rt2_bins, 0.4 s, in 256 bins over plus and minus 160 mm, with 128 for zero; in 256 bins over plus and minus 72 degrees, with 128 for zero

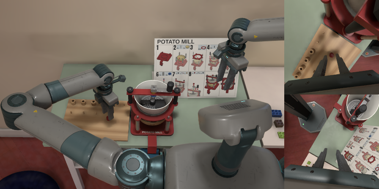R 512 -102 269, 0 0 -100, 90 43 0, 40. L 495 383 52, 0 0 -100, -75 -66 0, 37. Base. Camera -299 214 1131, 65 1 -76, 3 -100 1

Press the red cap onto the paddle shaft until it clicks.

0 128 128 128 128 128 128 176 128 128 122 128 128 128 181 128 128 128
